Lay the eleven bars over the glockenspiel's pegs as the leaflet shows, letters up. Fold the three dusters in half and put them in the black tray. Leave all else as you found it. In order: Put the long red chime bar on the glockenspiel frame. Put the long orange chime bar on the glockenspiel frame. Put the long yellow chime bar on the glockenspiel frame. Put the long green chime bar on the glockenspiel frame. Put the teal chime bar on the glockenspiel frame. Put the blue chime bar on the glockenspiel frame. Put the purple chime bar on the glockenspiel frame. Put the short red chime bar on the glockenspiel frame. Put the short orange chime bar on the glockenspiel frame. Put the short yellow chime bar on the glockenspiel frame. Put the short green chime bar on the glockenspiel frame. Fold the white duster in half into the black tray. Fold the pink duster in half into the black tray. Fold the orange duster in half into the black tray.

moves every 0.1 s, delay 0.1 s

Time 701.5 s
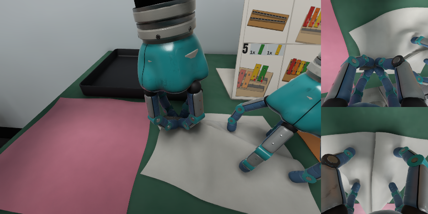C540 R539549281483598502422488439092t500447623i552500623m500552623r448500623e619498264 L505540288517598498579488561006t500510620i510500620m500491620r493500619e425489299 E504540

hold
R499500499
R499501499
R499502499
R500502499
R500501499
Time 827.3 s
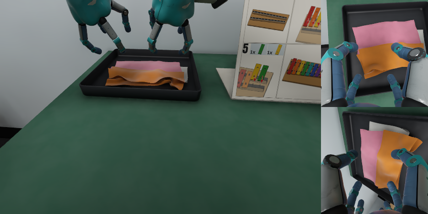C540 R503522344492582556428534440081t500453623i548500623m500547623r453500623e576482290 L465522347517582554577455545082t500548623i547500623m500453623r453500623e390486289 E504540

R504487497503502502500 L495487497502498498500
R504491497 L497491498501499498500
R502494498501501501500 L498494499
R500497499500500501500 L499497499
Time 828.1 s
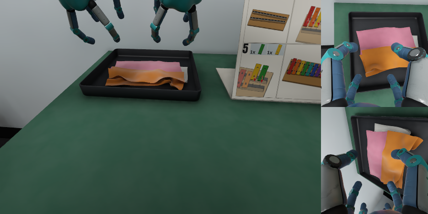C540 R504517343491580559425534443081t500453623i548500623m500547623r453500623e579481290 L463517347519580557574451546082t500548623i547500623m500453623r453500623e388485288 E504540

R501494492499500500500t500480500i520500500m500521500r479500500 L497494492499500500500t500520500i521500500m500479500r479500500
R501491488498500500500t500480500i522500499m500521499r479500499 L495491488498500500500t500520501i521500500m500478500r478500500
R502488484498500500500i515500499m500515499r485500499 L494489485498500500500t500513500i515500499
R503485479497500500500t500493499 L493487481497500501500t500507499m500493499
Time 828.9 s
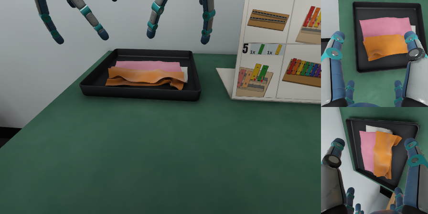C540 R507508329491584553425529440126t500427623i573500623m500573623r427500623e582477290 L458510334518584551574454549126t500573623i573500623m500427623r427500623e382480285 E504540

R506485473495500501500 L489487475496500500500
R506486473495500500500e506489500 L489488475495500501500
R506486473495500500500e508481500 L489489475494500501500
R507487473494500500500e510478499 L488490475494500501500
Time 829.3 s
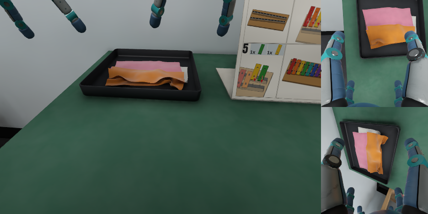C540 R510502316490588547425524438126t500427623i573500623m500573623r427500623e586472290 L453504322517588544575459552126t500573623i573500623m500427623r427500623e376475281 E504540

R508488473494500500500e511476498 L488490476494500500500
R507489476495500500500e509481498 L489492479495500500500
R505491480496500500500e507485499 L491494482496500500500
R504493486497501500500e505487498 L493495487497500501500
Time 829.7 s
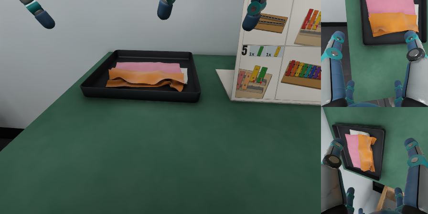C540 R513499307490591541425520437126t500427623i573500623m500573623r427500623e589466289 L448502314517591538575463555126t500573623i573500623m500427623r427500623e372472278 E504540

R503495490e505489499 L495496491
R502496494499500501500 L498497494499500500500
hold
L500497501
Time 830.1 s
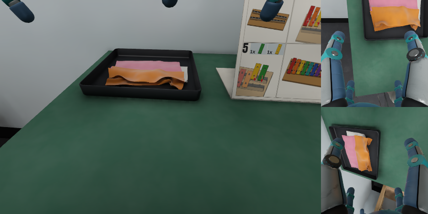C540 R514497303489592538424518437126t500427623i573500623m500573623r427500623e591460289 L447501310517592536575464556126t500573623i573500623m500427623r427500623e370470276 E504540

hold
hold
hold
E492498
E470494
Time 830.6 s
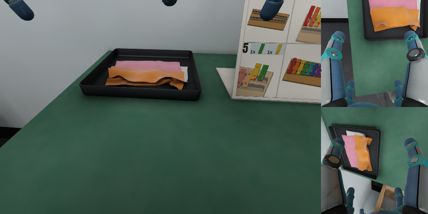C540 R514497303489592538425517437126t500427623i573500623m500573623r427500623e591460289 L447500310517592536575464556126t500573623i573500623m500427623r427500623e370470276 E504540

E438489
E405483
E379478
E367475
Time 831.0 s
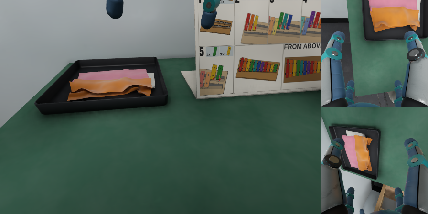C537 R492498304479592534445517418126t500427623i573500623m500573623r427500623e570461311 L426502292506592539557464574126t500573623i573500623m500427623r427500623e361471238 E488537

E369475
E386479
E415484
hold
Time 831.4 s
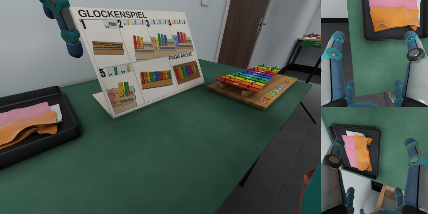C531 R453500289465592518495517402126t500427623i573500623m500573623r427500623e516464335 L402504245485592537510464593126t500573623i573500623m500427623r427500623e375474165 E457531

hold
hold
hold
hold
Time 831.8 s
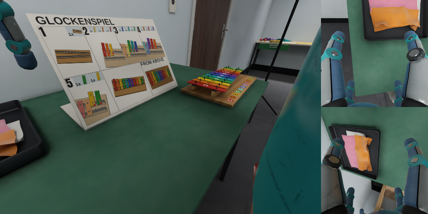C530 R446501283463592514506517402126t500427623i573500623m500573623r427500623e503464336 L401505233481592535499464593126t500573623i573500623m500427623r427500623e383475151 E450530

hold
hold
hold
hold
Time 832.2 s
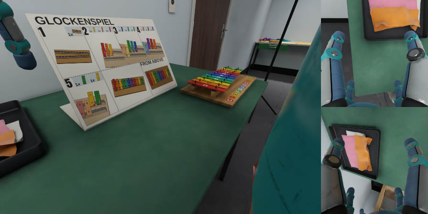C530 R446501283463592514506517402126t500427623i573500623m500573623r427500623e503464336 L401505233481592535499464593126t500573623i573500623m500427623r427500623e383475150 E450530

hold
hold
hold
hold
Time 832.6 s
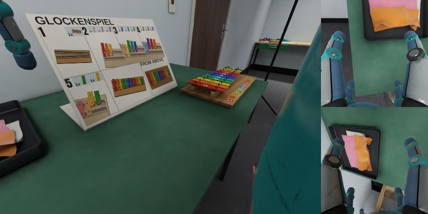C530 R446501283463592514506517402126t500427623i573500623m500573623r427500623e503464336 L401505233481592535499464593126t500573623i573500623m500427623r427500623e383474150 E450530

done
